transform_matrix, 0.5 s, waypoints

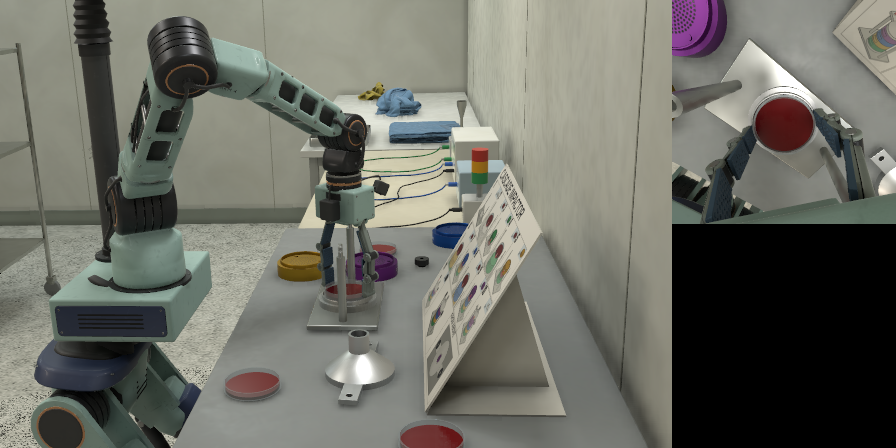R 389 47 912, 0 -1 -100, 81 -59 1, 86. Base. Camera 532 -1381 1442, -11 95 -28, 99 10 -4
matrix: 0.589 0.808 0.004 0.389 0.808 -0.589 -0.007 0.047 -0.003 0.007 -1.000 0.912; gripper: 0.086
base: 0.000 0.000 0.000

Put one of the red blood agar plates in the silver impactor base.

matrix: 0.589 0.808 0.004 0.389 0.808 -0.589 -0.006 0.047 -0.003 0.007 -1.000 0.911; gripper: 0.078
